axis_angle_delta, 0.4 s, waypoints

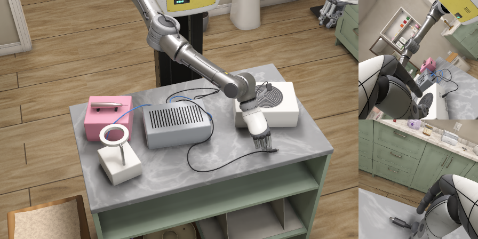R 837 51 44, 6 25 -97, 99 -12 3, 7, tips 17 34 122, 18 68 123, 7 47 80, -11 43 72. L 503 418 259, 16 -48 -86, 12 88 -46, 7, tips 16 -34 135, 17 -67 136, 7 -47 80, -11 -43 71. Base. Camera 1927 -553 1338, -70 19 -69, 28 96 -3

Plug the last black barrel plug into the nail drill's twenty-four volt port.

right position: 0.2 2.2 -4.3; rotation: 0.44 0.36 0.82 1.0; gripper: 0.7; thumb: 0.0 0.0 0.0; index: 0.0 0.0 0.0; ring: 0.0 0.0 0.0
left position: 0.0 0.0 0.0; thumb: 0.0 0.0 0.0; index: 0.0 0.0 0.0; middle: 0.0 0.0 0.0; ring: 0.0 -0.1 0.0
base: 0.0 0.0 0.0
